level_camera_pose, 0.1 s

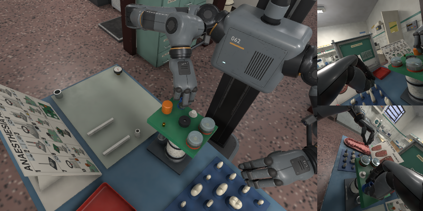R 116 482 421, 0 100 -3, 16 -3 -99, 11, tips 16 32 124, 24 58 126, 6 60 124, -14 43 56. L 260 487 201, -55 82 15, 77 44 46, 0, tips 15 -38 123, 24 -49 124, 6 -50 124, -13 -51 121. Base. Camera 723, 6 77 63, 100 -7 0
R529620355500600497516497401011t500500500i500500500m500500500r500500500 L565622300445582515577544546000t500500500i500500500m500500500r500500500 B500500500

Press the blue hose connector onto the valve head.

R529621355500600497516497401014t500498500i500502500m500502500 Lt500497500i500497500m500500499r499499500
